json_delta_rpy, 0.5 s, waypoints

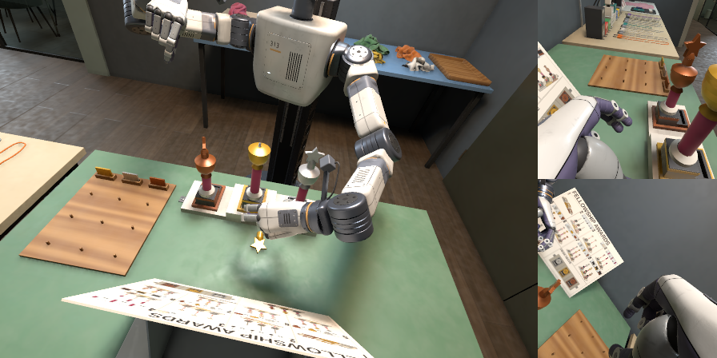R 539 -129 1171, 40 -3 -92, 75 58 31, 22, tips 15 21 124, 15 73 126, 6 43 74, -10 40 66, -21 39 59. L 632 209 929, -49 -46 -74, -67 74 -2, 70, tips 15 -5 125, 24 -90 126, 6 -89 125, -10 -40 66, -21 -39 59. Base. Camera 1009 351 1417, -67 -26 -69, -46 88 12

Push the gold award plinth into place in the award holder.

{"right": {"position": {"x": -0.2, "y": -0.1, "z": 0.1}, "rotation": {"roll": 0.1, "pitch": 0.0, "yaw": 0.0}, "grip": 0.23, "thumb": {"thumb_x": 0.1, "thumb_y": -0.5, "thumb_z": 0.1}, "index": {"index_x": -0.1, "index_y": -0.2, "index_z": 0.0}, "middle": {"middle_x": -0.2, "middle_y": 0.3, "middle_z": -0.5}, "ring": {"ring_x": -0.1, "ring_y": -0.1, "ring_z": 0.0}, "little": {"little_x": -0.4, "little_y": 0.0, "little_z": 0.1}}, "left": {"position": {"x": -38.5, "y": -46.8, "z": -50.9}, "rotation": {"roll": -9.3, "pitch": 2.4, "yaw": -16.6}, "grip": 0.75, "thumb": {"thumb_x": 0.1, "thumb_y": 1.8, "thumb_z": -0.1}, "index": {"index_x": 0.0, "index_y": -0.6, "index_z": 0.0}, "middle": {"middle_x": 0.0, "middle_y": -0.7, "middle_z": 0.0}, "ring": {"ring_x": -0.1, "ring_y": -0.1, "ring_z": 0.4}, "little": {"little_x": 0.2, "little_y": 0.0, "little_z": 0.3}}}
